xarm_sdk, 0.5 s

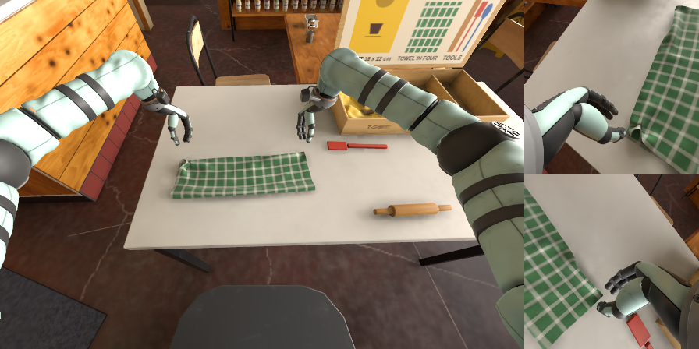R 588 -130 839, -54 -1 -84, 80 29 -52, 25, tips 12 21 104, 18 58 106, 3 59 106. L 579 238 838, -55 -1 -84, -78 38 51, 25, tips 13 -21 105, 18 -57 105, 4 -59 105. Base. Head 0 46. Camera 180 0 1281, 53 0 -85, 0 -100 0
right.set_servo_cartesian([587.7, -129.9, 839.0, -148.1, -8.5, 104.4])
right.set_gripper_position(261)
right.move_thumb(12.4, 21.0, 104.5)
right.move_index(17.8, 58.0, 105.5)
right.move_middle(3.3, 58.6, 105.6)
left.set_servo_cartesian([578.7, 238.1, 837.6, 148.8, -12.3, -108.7])
left.set_gripper_position(259)
left.move_thumb(12.6, -21.0, 104.6)
left.move_index(17.6, -57.2, 105.0)
left.move_middle(3.5, -59.2, 105.2)
base.move(0.0, 0.0, 0.0)
head.move(-0.1, 45.9)

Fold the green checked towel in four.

right.set_servo_cartesian([588.4, -129.7, 842.6, -149.2, -9.0, 105.3])
right.set_gripper_position(258)
right.move_thumb(12.5, 20.5, 104.5)
right.move_index(17.9, 58.0, 105.6)
right.move_middle(3.3, 58.0, 105.6)
left.set_servo_cartesian([579.0, 235.7, 841.7, 150.3, -12.1, -109.3])
left.set_gripper_position(256)
left.move_thumb(12.7, -20.5, 104.3)
left.move_index(17.5, -57.2, 105.0)
left.move_middle(3.6, -58.2, 105.0)
base.move(0.3, 0.0, 0.0)
